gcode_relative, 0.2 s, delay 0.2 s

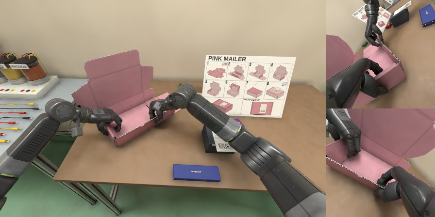R 523 39 53, -11 18 -98, 78 62 3, 0, tips 16 38 123, 23 50 124, 7 50 124, -10 42 57, -22 41 52. L 469 219 47, 6 -9 -99, -56 82 -11, 32, tips 12 -16 126, 24 -63 125, 7 -63 125, -10 -42 68, -21 -40 60. Base. Head 0 42. Camera 90 2 543, 72 0 -69, 0 -100 0

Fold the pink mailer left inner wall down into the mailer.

T1 G91 G1 X2.2 Y1.2 Z-0.1
T2 G91 G1 X0.0 Y0.0 Z0.0 A0.0 B0.0 C0.0 S17.1
T2 M100 (thumb) 0.6 -2.7 -1.9
T2 M100 (ring) -0.3 1.3 -1.0
